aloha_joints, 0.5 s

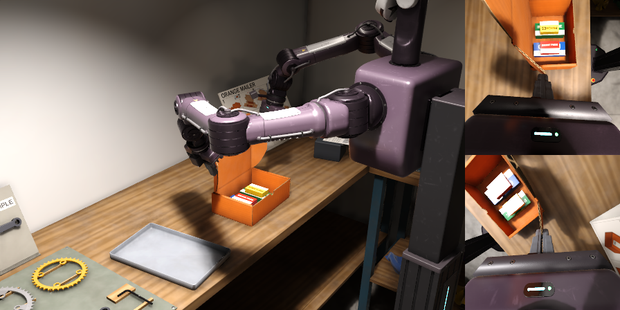R joints 106 21 -118 81 -56 20 -93, 580 -61 1043, 8 22 -97, 92 -39 -1, 2. L joints 83 65 -88 92 -68 21 32, 514 265 1035, 7 -49 -87, -100 -5 -5, 0. Torso joints 829. Base. Camera -602 1311 1770, 64 -65 -41, -71 -70 1
[1.448, 1.141, -1.535, 1.608, -1.185, 0.364, 0.553, 0.00, 1.857, 0.366, -2.062, 1.407, -0.982, 0.351, -1.630, 0.02, 0.829, 0.000, 0.000, 0.000]

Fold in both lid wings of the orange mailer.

[1.425, 1.138, -1.543, 1.739, -1.115, 0.298, 0.798, 0.00, 1.788, 0.415, -1.922, 1.735, -1.068, -0.132, -0.738, 0.00, 0.829, 0.000, 0.000, 0.000]
